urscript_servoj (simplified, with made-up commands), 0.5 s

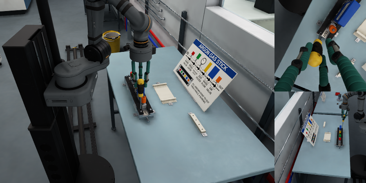R joints -39 62 -3 130 -17 62 -40, 392 9 225, 0 0 -100, -1 100 0, 37. Torso joints 787. Base. Camera 384 -911 846, -1 81 -59, 100 1 0
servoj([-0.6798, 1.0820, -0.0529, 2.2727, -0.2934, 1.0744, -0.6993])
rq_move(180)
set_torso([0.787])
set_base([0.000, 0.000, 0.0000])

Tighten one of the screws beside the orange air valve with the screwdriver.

servoj([-0.5702, 0.9503, -0.1123, 2.3414, -0.2892, 1.0516, -1.8473])
rq_move(198)
set_torso([0.788])
